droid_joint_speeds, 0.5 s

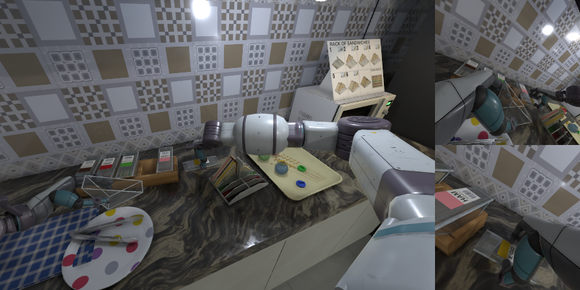R joints 89 62 -82 103 45 -61 68, 765 -348 34, 1 6 -100, 97 -25 0, 26, tips 24 25 134, 25 89 135, 9 55 80. L joints 46 31 -21 107 78 -57 40, 689 36 150, -21 -88 -43, -98 22 2, 52, tips 22 -23 153, 30 -95 155, 6 -96 154. Torso joints 500. Base. Head -34 35. Camera 177 -49 595, 68 -46 -57, -56 -83 0

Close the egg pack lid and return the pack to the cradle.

[-0.01, 0.23, 0.11, 0.35, 0.20, 0.18, 0.17, 0.91, 0.000, 0.000, 0.000, 0.000, 0.000, 0.000, 0.000, 0.000, 0.000, -0.12, -0.16, -0.17, 0.14, -0.34, 0.13, 0.18, 0.69, 0.000, 0.000, 0.000, 0.000, 0.000, 0.000, 0.000, 0.000, 0.000, 0.000, 0.000, 0.000, 0.000, 0.00, 0.00]
